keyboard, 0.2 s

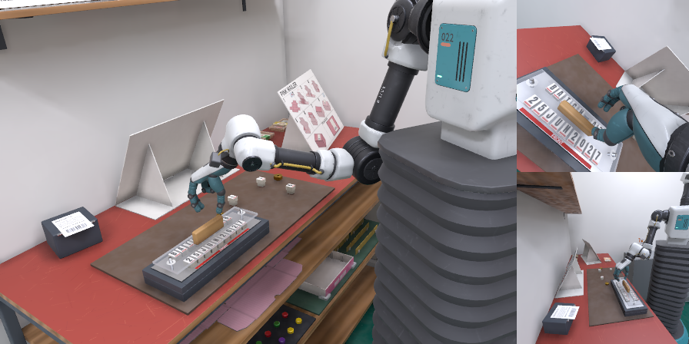R -162 509 966, -2 100 -2, -91 -1 41, 41, tips 15 19 124, 24 75 126, 6 75 125, -10 40 66, -22 39 59. Base. Camera 637, -3 40 92, 100 7 0

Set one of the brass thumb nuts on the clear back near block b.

> d4 f12 w45 q15
